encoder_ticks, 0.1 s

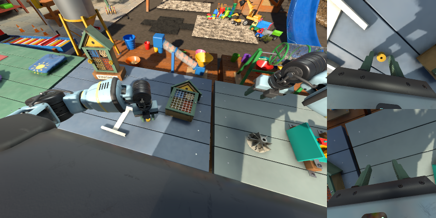R joints 103 47 -75 88 -114 79 43, 635 -312 138, 35 -3 -94, -6 -100 1, 59. L joints 82 40 -73 112 -117 93 93, 438 173 15, 0 0 -100, 44 -90 0, 42. Torso joints 400. Base. Head 15 56. Camera 185 19 532, 54 15 -83, 26 -97 0
3222,2587,1190,3050,753,2947,2541,59,2982,2506,1215,3319,717,3105,3107,42,400,0,0,2048,2221,2685

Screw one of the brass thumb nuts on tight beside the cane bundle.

3222,2587,1190,3050,753,2947,2541,59,2982,2507,1215,3320,717,3105,3107,2,400,0,0,2048,2221,2685
